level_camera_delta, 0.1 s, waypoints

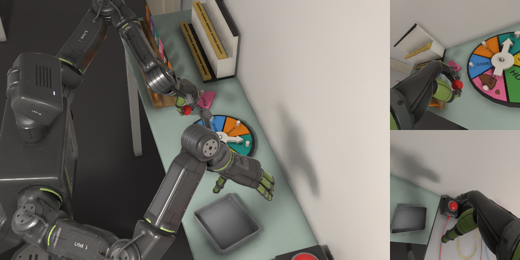R 137 1155 812, 0 100 0, 100 0 7, 96, tips 15 -12 123, 21 106 124, 4 106 125, -13 107 122, -28 104 102. L 4 1406 1292, -1 100 0, -67 -1 -74, 21, tips 15 -29 124, 24 -65 125, 6 -65 125, -10 -43 56, -22 -42 51. Camera 1478, 2 76 65, 100 -2 0

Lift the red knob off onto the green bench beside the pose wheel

R501501501 L491545506499512500485t503479493i498511496m500510496r501501501l500500500
